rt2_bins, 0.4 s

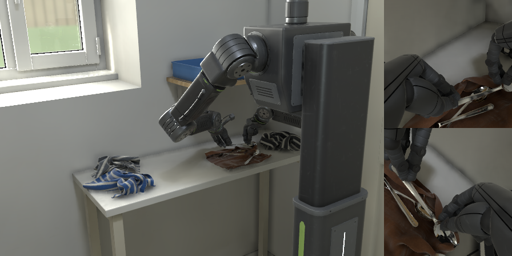R 456 -167 854, 5 -1 -100, 99 -14 5, 0, tips 12 44 103, 20 53 105, 5 56 106, -8 36 47, -18 35 43. L 493 -87 860, -16 -49 -86, -92 39 -5, 0, tips 12 -37 104, 19 -43 106, 3 -45 106, -11 -39 103, -24 -40 92. Base. Camera -828 902 1420, 82 -50 -29, -53 -85 -3

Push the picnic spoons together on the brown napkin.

0 128 128 128 128 128 128 255 128 128 128 128 128 128 128 128 128 128 128 128 128 128 128 127 127 126 128 128 130 255 128 136 130 129 121 129 128 123 129 128 124 129 128 125 128 128 128 128
